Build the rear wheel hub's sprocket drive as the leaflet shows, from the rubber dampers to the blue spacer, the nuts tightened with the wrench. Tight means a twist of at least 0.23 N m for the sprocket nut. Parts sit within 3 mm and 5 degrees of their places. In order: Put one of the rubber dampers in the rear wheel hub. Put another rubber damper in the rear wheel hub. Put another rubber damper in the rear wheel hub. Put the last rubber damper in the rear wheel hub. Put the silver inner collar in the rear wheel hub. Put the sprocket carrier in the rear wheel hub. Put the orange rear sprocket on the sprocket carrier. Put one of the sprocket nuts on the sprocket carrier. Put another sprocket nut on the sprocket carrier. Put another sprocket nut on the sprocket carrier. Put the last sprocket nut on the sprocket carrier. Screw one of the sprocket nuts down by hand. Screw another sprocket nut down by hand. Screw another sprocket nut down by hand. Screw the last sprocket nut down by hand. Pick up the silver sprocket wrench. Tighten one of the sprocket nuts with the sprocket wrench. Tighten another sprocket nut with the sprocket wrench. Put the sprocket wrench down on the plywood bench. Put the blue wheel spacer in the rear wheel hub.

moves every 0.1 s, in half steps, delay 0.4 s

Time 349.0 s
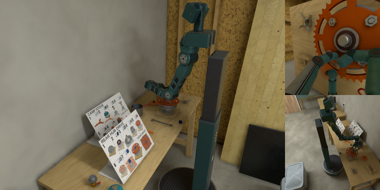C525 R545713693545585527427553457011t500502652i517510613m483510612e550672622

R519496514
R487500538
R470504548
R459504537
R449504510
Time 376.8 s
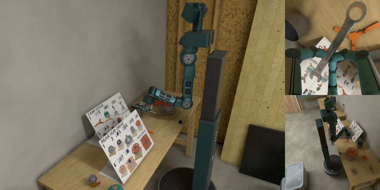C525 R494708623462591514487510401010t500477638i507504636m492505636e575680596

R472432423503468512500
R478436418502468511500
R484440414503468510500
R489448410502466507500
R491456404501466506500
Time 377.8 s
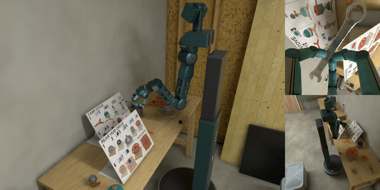C525 R479676577443582489544519412010t500477638i507504636m492505636e561679589

R527512398501468496500
R535516401502468494500
R542516402504468495500
R548512406502468497500
R554510408502468497500
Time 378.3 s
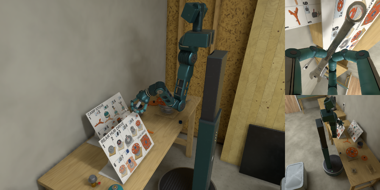C525 R483676547450582474569520430010t500477638i507504636m492505636e559678583

R555506414500470500500
R552500419498472503500
R543498435496476502500
R533496455496484502500
R518498476497492500500
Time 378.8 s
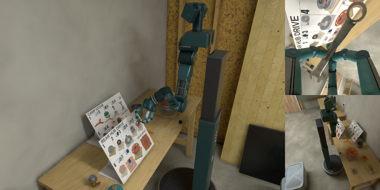C525 R497680521461585463587520454010t500477638i507504636m492505636e561677577

hold
hold
hold
R501498496494500498500
R501496488486504495500
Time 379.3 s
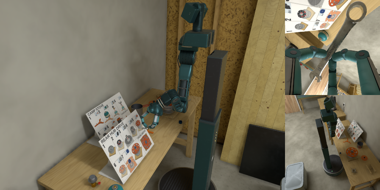C525 R505679510465583457591520465010t500477638i507504636m492505636e563677574

R502494484479508492500
R502492477473508490500
R500488473468512486500
R500486470461516482500
R501482468456518478500
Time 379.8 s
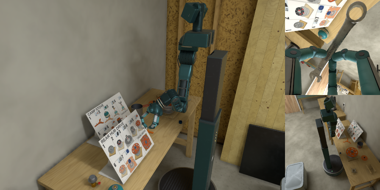C525 R505679507467580450591513461010t500477638i507504636m492505636e563677575

R500480470455518477500
R496476472455520477500
R494474474453522476500
R494474478454522474500
R490474483458522472500
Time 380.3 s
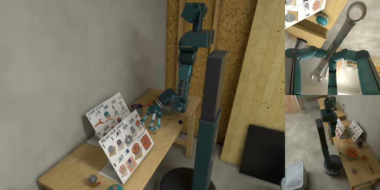C525 R505674498470562428584481449010t500477638i507504636m492505636e562677575

R487474488458522472500
R487474491458524469500
R486476495459524468500
R484478498461524469500
R482480501464524469500
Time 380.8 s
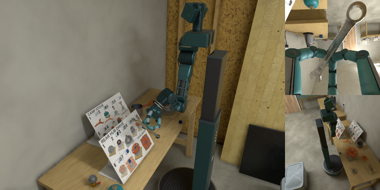C525 R502666492466536414562440450010t500477638i507504636m492505636e561677576

R480482503463526466500
R481486506463526466500
R481490509466526465500
R481492513467526464500
R481494513468526462500
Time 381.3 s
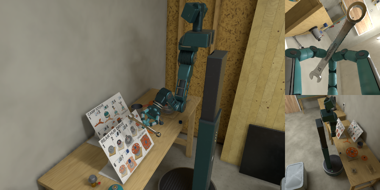C525 R497660492452516414528410467010t500477638i507504636m492505636e559677577

R481498516468526462500
R483502517469526460500
R485506517471526459500
R487508518471526459500
R490512517473524458500
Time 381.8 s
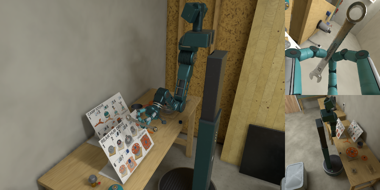C525 R491658495436510424489401496010t500477638i507504636m492505636e559677578

R491514519475524457500
R494516518476526455500
R497520518477526456500
R503522517479524455500
R507524517480522453500
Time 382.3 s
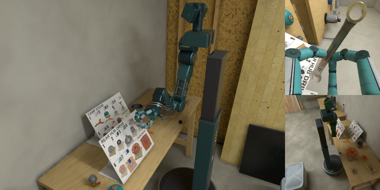C525 R488661500425520437454416528010t500477638i507504636m492505636e558677579

R511524515481522454500
R514524515483524453500
R518524513484522451500
R522524511485522449500
R525522510485520449500
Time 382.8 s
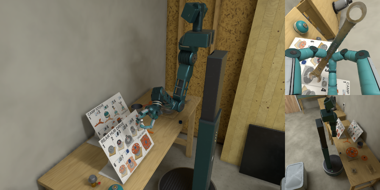C525 R489668505425542449434450556010t500477638i507504636m492505636e557677580

R530520510486520451500
R532518511490518453500
R531514508490516456500
R528510506493512463500
R526508504495510469500
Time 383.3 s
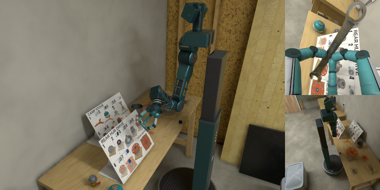C525 R496676508442568455433492574010t500477638i507504636m492505636e556677581

R520504503496508475500
R513502502497506483500
R506500502499502492500
R503500502
hold
